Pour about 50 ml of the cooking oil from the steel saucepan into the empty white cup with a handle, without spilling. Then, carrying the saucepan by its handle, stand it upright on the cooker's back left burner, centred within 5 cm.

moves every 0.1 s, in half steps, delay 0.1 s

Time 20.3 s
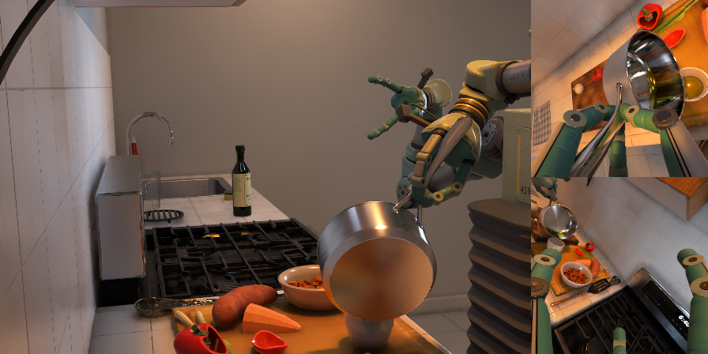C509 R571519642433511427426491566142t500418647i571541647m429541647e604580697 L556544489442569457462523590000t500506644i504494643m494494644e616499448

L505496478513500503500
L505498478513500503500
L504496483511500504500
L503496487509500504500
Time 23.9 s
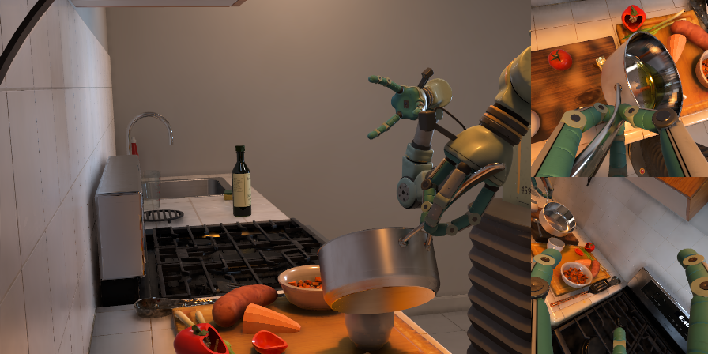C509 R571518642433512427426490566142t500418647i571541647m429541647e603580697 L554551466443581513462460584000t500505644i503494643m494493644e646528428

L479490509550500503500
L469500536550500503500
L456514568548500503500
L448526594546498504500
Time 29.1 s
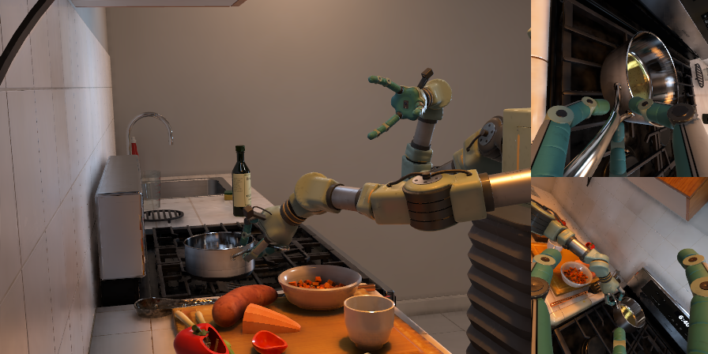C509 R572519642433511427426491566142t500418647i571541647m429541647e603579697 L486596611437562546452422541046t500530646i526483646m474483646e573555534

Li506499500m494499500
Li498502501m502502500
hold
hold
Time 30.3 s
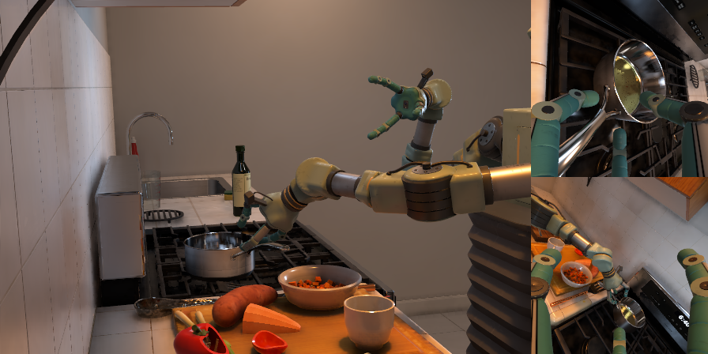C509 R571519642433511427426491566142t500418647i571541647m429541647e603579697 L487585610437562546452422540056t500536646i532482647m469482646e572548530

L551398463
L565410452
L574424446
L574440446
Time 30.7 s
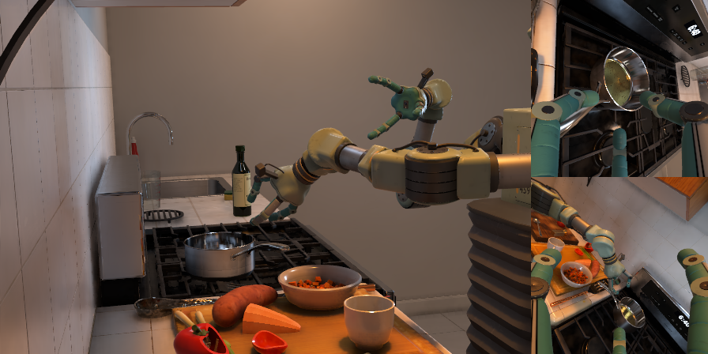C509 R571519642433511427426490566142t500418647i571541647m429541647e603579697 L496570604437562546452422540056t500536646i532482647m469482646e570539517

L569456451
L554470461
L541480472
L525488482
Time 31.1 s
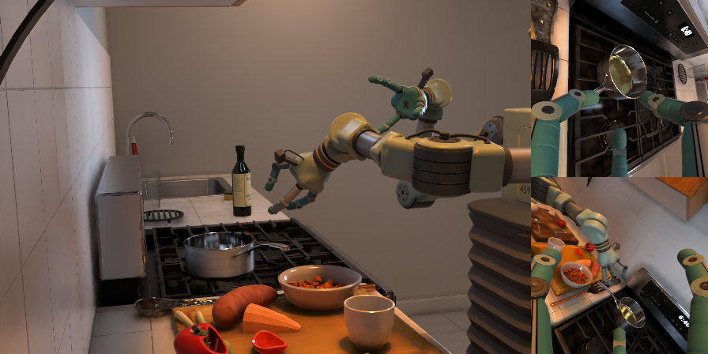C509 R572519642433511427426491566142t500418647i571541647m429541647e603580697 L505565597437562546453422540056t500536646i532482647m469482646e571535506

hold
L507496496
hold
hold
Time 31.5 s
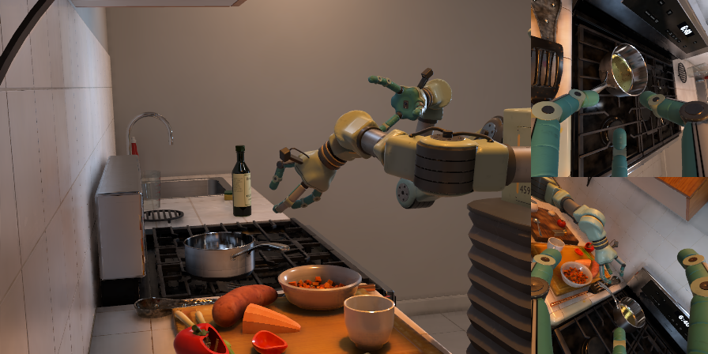C509 R571519642433511427426491566142t500418647i571541647m429541647e603580697 L506564596437562546452422541056t500536646i532482647m469482646e571535505

hold
hold
hold
hold
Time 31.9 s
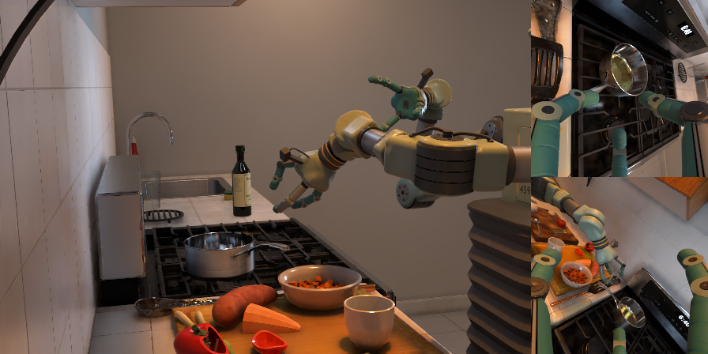C509 R571519642433511427426491566142t500418647i571541647m429541647e603579697 L506564596437562546452422541056t500536646i532482647m469482646e571535505

hold
hold
hold
hold
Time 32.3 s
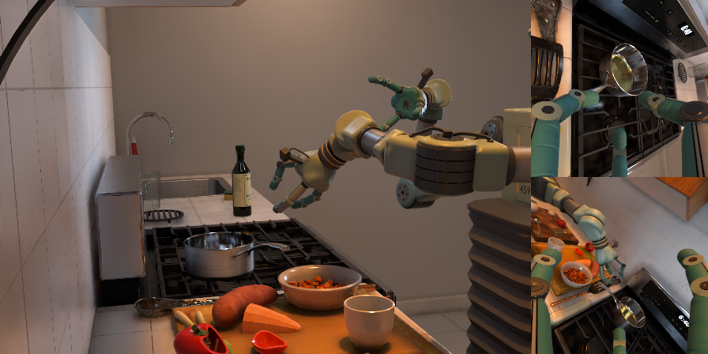C509 R571519642433511427426491566142t500418647i571541647m429541647e603579697 L506564596437562546452422541056t500536646i532482647m469482646e571535505

hold
hold
hold
hold
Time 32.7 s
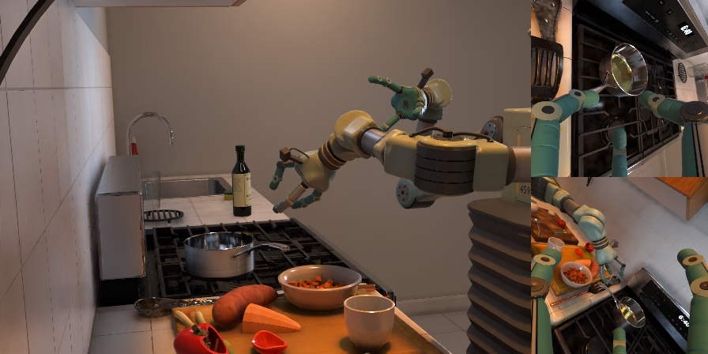C509 R571519642433511427426491567142t500418647i571541647m429541647e603579697 L506564596437562546452422541056t500536646i532482647m469482646e571535505

done
